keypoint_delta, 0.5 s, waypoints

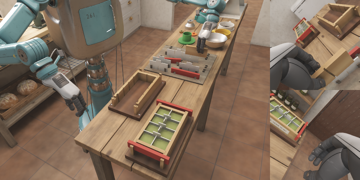R -227 477 495, 0 100 0, 79 0 -61, 22, tips 15 28 125, 24 66 126, 7 65 125. L 305 534 946, 0 100 0, 49 0 87, 8, tips 16 -33 125, 24 -56 126, 7 -55 126. Base. Camera 1479, -4 63 77, 100 6 0

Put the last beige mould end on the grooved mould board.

R500500500496500502503500497t500500500i500500500m500500500 L337477377496500493504499507t500490497i499504499m499506497 B500500500
